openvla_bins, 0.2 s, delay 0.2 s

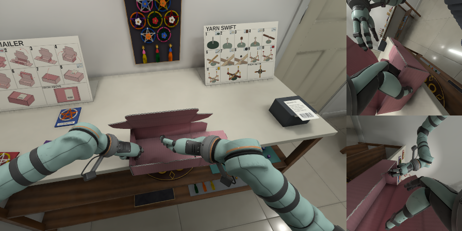R 19 77 492, -16 -10 98, -98 -6 -17, 81, tips 13 -11 103, 18 88 104, 3 90 105. L -135 144 560, -5 48 88, -98 14 -13, 4, tips 12 -26 104, 18 -42 105, 2 -43 104. Base. Head 0 35. Camera 1319, 0 -70 -72

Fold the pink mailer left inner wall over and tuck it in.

128 128 128 128 128 128 255 128 128 128 128 128 128 128 128 128 129 128 128 128 128 128 0 128 128 128 128 128 128 128 128 128 128 128 128 128 128
